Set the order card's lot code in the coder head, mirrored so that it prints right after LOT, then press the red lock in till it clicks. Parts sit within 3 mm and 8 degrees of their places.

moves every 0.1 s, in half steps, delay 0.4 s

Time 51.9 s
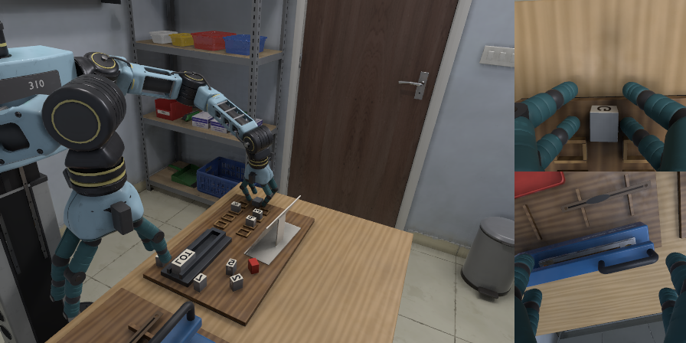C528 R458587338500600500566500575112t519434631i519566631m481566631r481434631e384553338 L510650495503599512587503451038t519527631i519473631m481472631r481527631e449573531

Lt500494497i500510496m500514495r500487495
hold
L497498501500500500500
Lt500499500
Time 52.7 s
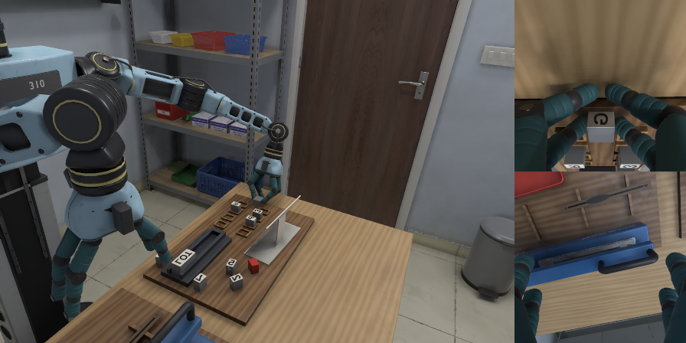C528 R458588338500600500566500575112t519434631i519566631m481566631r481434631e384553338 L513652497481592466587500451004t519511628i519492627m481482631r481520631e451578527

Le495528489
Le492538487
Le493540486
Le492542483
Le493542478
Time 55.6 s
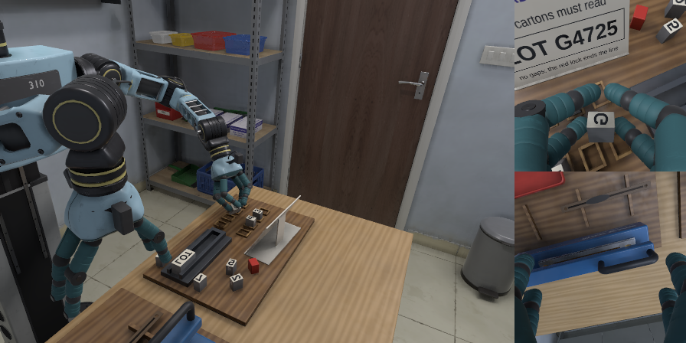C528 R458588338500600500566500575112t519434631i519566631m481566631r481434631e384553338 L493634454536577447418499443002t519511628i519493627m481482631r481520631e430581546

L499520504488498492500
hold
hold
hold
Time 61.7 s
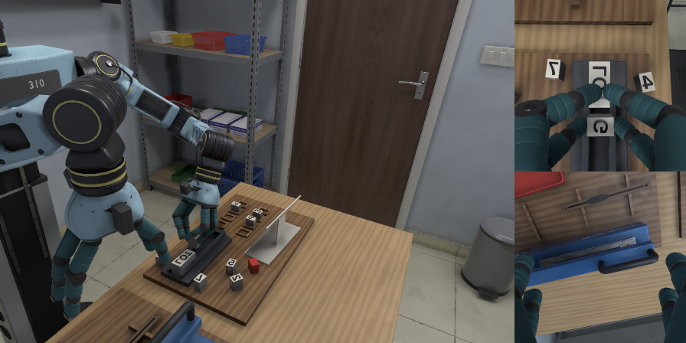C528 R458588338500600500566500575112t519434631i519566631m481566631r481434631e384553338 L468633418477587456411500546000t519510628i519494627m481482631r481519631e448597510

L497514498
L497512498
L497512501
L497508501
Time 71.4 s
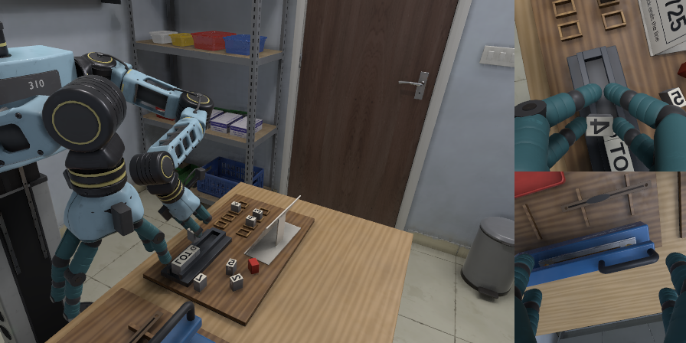C528 R458588338500600500566500575112t519434631i519566631m481566631r481434631e384553338 L472632427531587539578501438001t519511628i519493627m481481630r481518630e461577482

hold
hold
L495506497
L494514494499502497500e499498487
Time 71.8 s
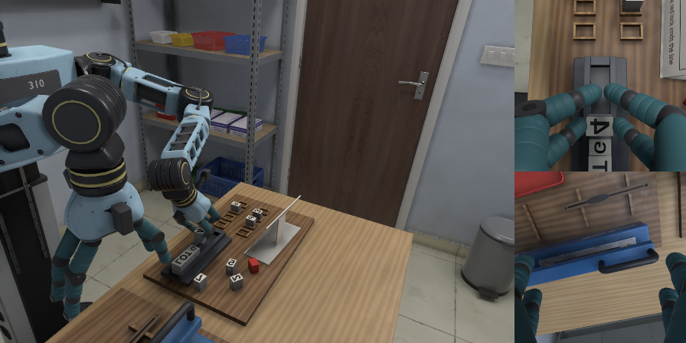C528 R458588338500600500566500575112t519434631i519566631m481566631r481434631e384553338 L474633429522587545589501454001t519511628i519493627m481481630r481518630e462573480

L494520491e498494484
L494522491e498494484
L494518494e499492487
L497514498e499492490
L498512499e500492493
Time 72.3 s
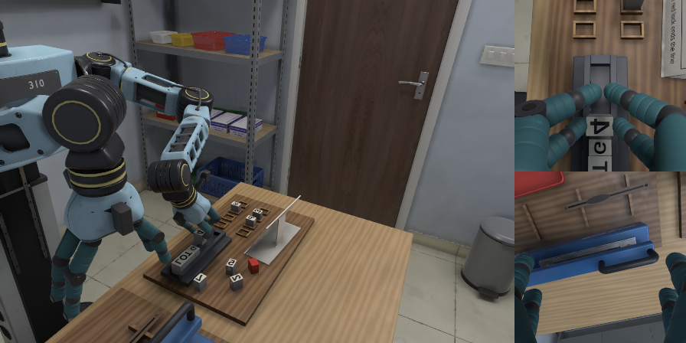C528 R458588338500600500566500575112t519434631i519566631m481566631r481434631e384553338 L474635429523587545589501454001t519511628i519493627m481481630r481518630e461573479

L497512501e500490493
hold
hold
hold
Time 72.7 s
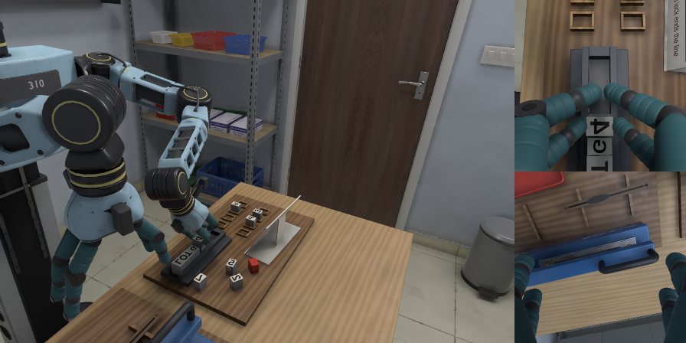C528 R458588338500600500566500575112t519434631i519566631m481566631r481434631e384553338 L474638427524586544589500453001t519511628i519493627m481481630r481518630e461572477

hold
L497504501
L497506498
L496508495
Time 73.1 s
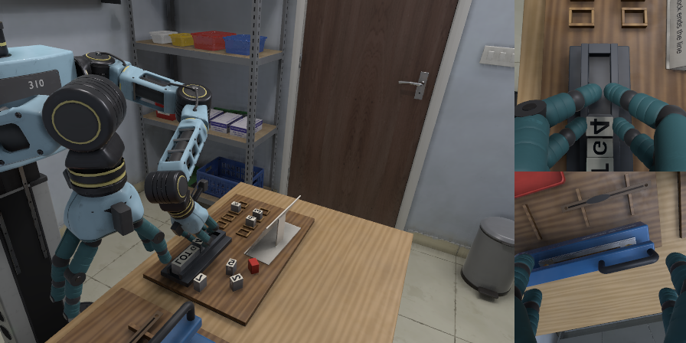C528 R458588338500600500566500575112t519434631i519566631m481566631r481434631e384553338 L473639427524586544588500453001t519511628i519493627m481481630r481518630e461571476

L496508495
hold
hold
L497502501t500504501i500495502m500507498r500493498
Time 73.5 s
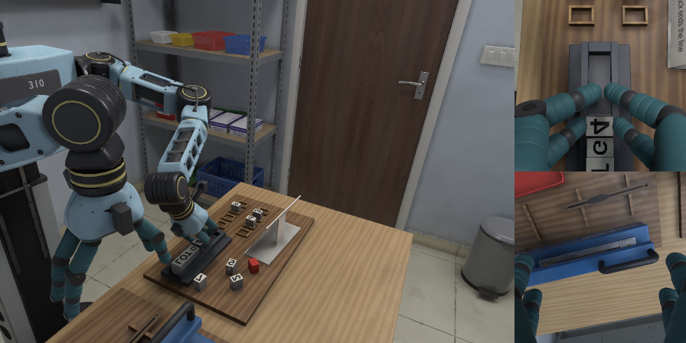C528 R458588338500600500566500575112t519434631i519566631m481566631r481434631e384553338 L473640427524587544588500453001t519511628i519493627m481481630r481518630e461571476

Lt500511502i500487504m500499500r500502500
Lt500515502i500481504m500493501r500507501
Li500484503m500492501r500508501
Lr500507501
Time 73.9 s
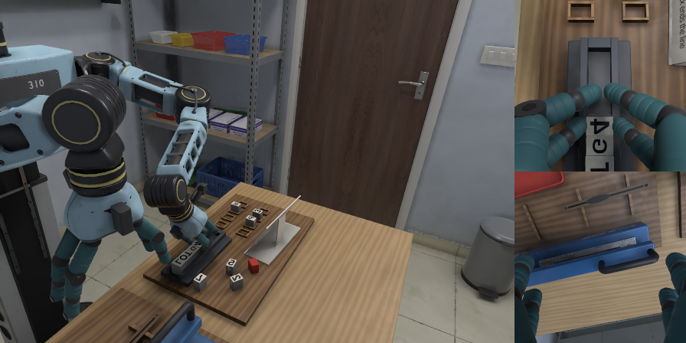C528 R458588338500600500566500575112t519434631i519566631m481566631r481434631e384553338 L473641426524586544588500453001t519511628i519493627m481481630r481518630e461572475

Lm500497500r500504500
L499498502r500501500
hold
hold
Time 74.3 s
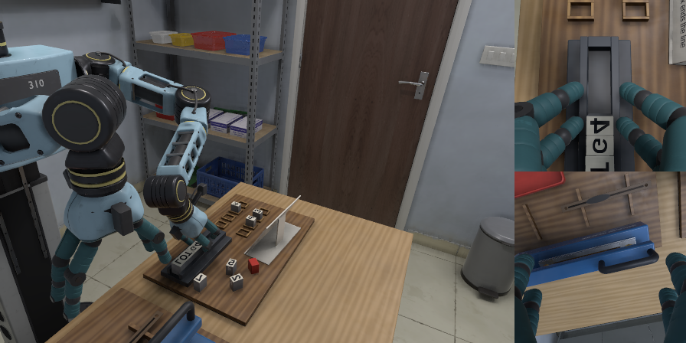C528 R458588338500600500566500575112t519434631i519566631m481566631r481434631e384553338 L473642426524587544588500453033t519525631i519476631m481475631r481525631e461572475

L498476499500504500500t500502501i500498500m500498500r500502500
L501456496500512500500e507464497
L504440479500540500500t500502500e508444496
L511440462500570500500
L513454444500596500500
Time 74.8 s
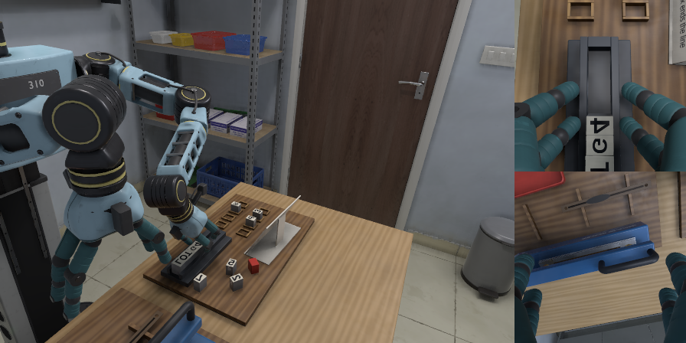C528 R458588338500600500566500575112t519434631i519566631m481566631r481434631e384553338 L473641426524587544588500453037t519526631i519474631m481473631r481527631e461572475

L514474435500612500500
L514490432500620500500
L513496430500624500500
L513502430500624500500
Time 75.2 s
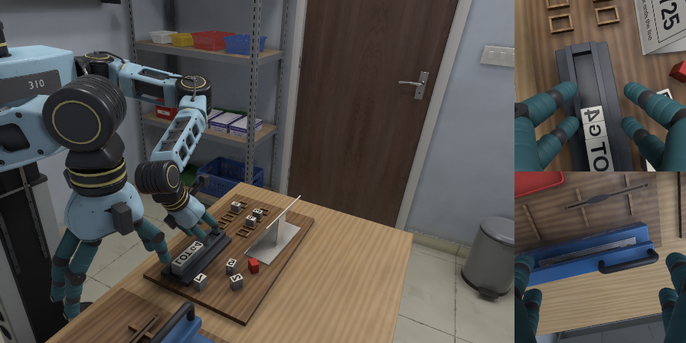C528 R458588338500600500566500575112t519434631i519566631m481566631r481434631e384553338 L474632422534587537574499433040t519528631i519472631m481472631r481528631e462565475

L510506430498622499500
L508522438497610501500
L506536448497594501500
L503546466497564501500
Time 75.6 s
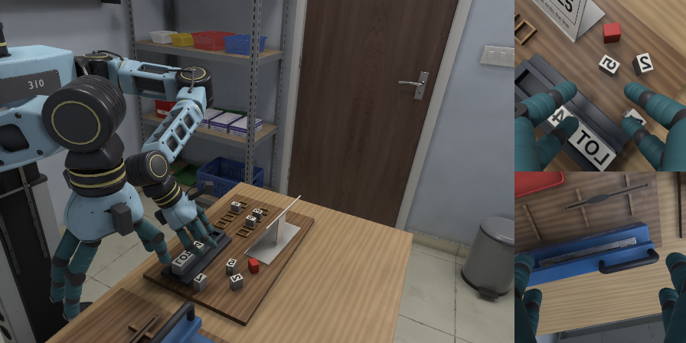C528 R458588338500600500566500575112t519434631i519566631m481566631r481434631e384553338 L477631409549587508516500401041t519528631i519472631m481471631r481529631e463560476

L501546481497538501500
L498532492
hold
L497506501
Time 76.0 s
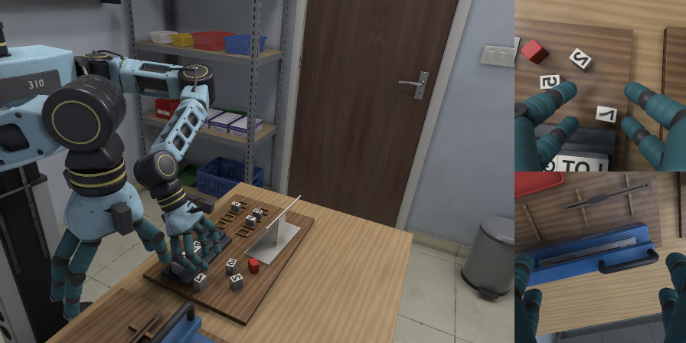C528 R458588338500600500566500575112t519434631i519566631m481566631r481434631e384553338 L479634399545587479457500410041t519528631i519472631m481471631r481529631e464559481

hold
hold
L499500502
hold
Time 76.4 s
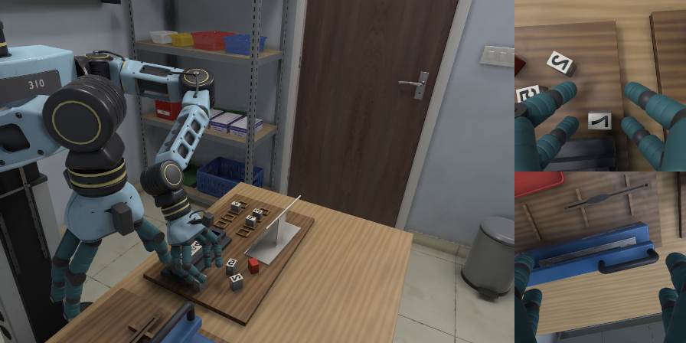C528 R458588338500600500566500575112t519434631i519566631m481566631r481434631e384553338 L479639397542587473447500415041t519528631i519472631m481471631r481529631e463562481

L499502502
L500510500501500498500
L500520500t500494500i500506500m500506500r500494500
L500526500t500488500i500512500m500512500r500488500
L500524500499500497500t500488500i500512500m500512500r500488500
L499518502t500498500i500505499m500505499r500495499
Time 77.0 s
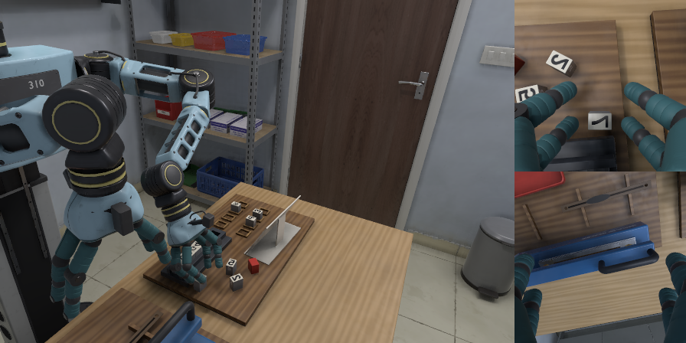C528 R458588338500600500566500575112t519434631i519566631m481566631r481434631e384553338 L479640397542587473447499415041t519528631i519472631m481471631r481529631e463562482

L499512502t500496498i500509497m500509497r500491497
Lt500494497i500512495m500513495r500486495
hold
hold
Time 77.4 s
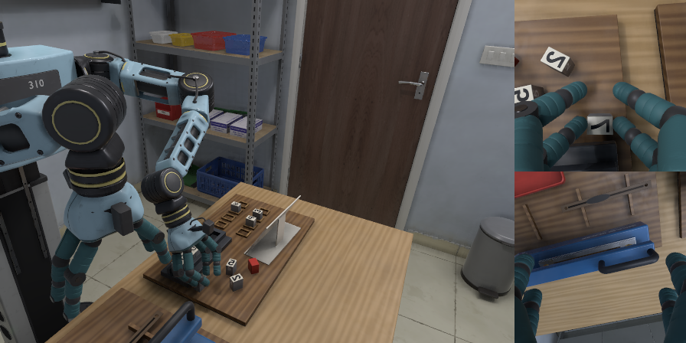C528 R458588338500600500566500575112t519434631i519566631m481566631r481434631e384553338 L479644396543587474447500415019t519517631i519482631m481480631r481520632e463564480

Li500502499
hold
L499502502
hold
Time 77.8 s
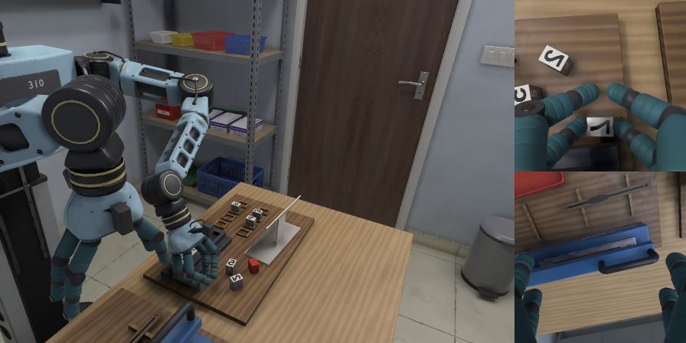C528 R458588338500600500566500575112t519434631i519566631m481566631r481434631e384553338 L479645396543586473447500415004t519512628i519493627m481481630r481519631e463565480

hold
L498480503500498500500
L499456509500492500500
L499428523500470500500
L497414544500442500500
L497430565500414500500
L496456582500394500500
L496480589503382499500
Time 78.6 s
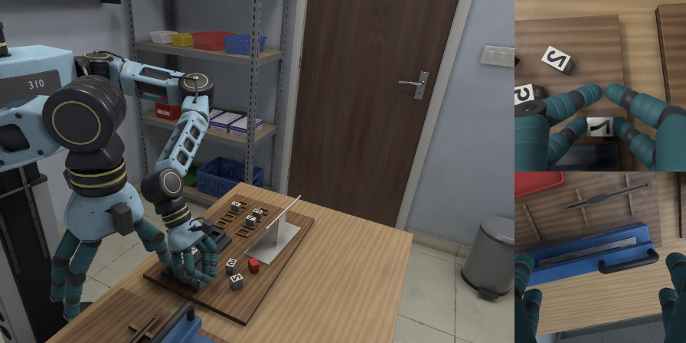C528 R458588338500600500566500575112t519434631i519566631m481566631r481434631e384553338 L479643397543586474448500414002t519512628i519494626m481481630r481519631e463564481

L494492592503376499500
L491496593503374499500e497516483
L490498592503376499500e498514492
L490502584503386499500e499516502
